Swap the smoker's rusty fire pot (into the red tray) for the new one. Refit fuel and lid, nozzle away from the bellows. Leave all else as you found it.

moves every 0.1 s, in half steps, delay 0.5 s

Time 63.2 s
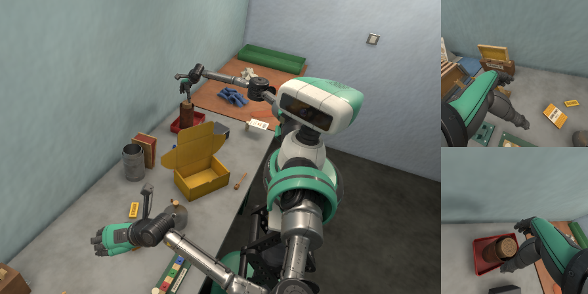C539 R474713619500600500454500589092t515493624i522601625m504600625r487601622l472601604e562660558 L447688372490585551598499522096t515512623i521395624m504394625r487393622l471395602e552658313

R500510500t500506500i499494500m500495500r500496500l500496502
R500522500t500511500i499488500m500489500r500490500l500491504
R499532498t500503500i500498500m500499500r500494500l500495502
R499536498t500509501i500496501m500498500r500494500l500495502
R500536500t499503500i500496500m500496500r500498500l500499501
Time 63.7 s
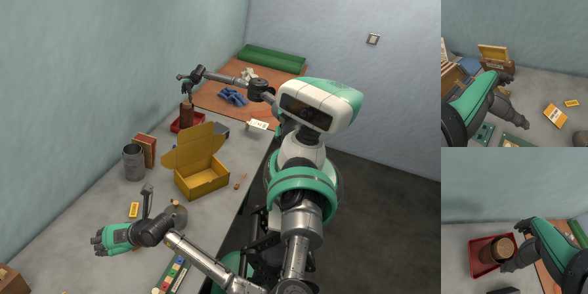C539 R475715621500600500456500590092t515493624i522601625m504600625r487601622l472601604e561661558 L447689372490585551598499522096t515512623i521395624m504394625r487393622l471395602e552658313

R500528500t500504500i500498500m500498500r500497500l500498501
R500514500t500509500i500496500m500497500
Rt500500499i500499500m500498500
Rt500503500i500498500
Rt500495500
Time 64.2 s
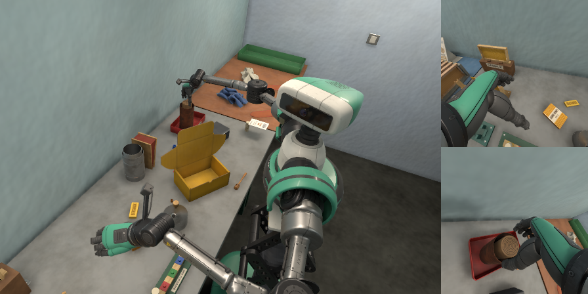C539 R475722621500600500456500590074t515504625i521592626m504594625r487592622l472593608e561663557 L447688372490585551598499522096t515512623i521395624m504394625r487393622l471395602e552658313

Rt500501500m500497500r500498500l500497501
R500502500t500507500i500494500m500492500r500493500l500492501
R500504500t500510500i500491500m500488500r500489500l500488500
Rt500509500i500491500m500489500r500489500l500491499
Rt500498500i500500499m500499500r500495499l500498499
Rt500503499
Rt500507499i500500499m500500499
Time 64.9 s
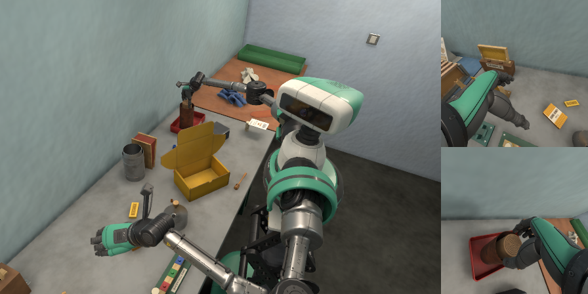C539 R475725621500600500456500590066t515507625i521588626m504589626r487589622l472590609e560665557 L447688372490585551598499522096t515512623i521395624m504394625r487393622l471395602e552658313

Ri500498500
Rt500507499i500496500m500495499r500497500l500498500
Ri500495500
Rl500498500
hold
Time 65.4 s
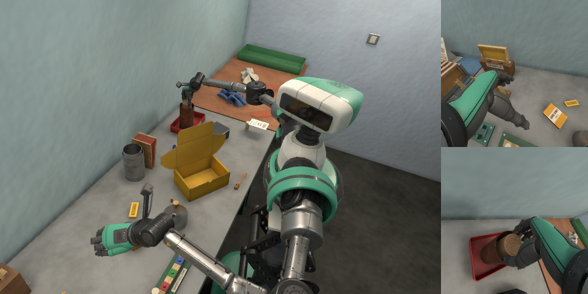C539 R475725621500600500456500590054t515512625i521582625m504581626r487578621l472579609e560665557 L447688372490585551598499522096t515512623i521395624m504394625r487393622l471395602e552658313

Ri500497500
R500496500
R500486500
R500470500
R500444500
R502422499
R502406499
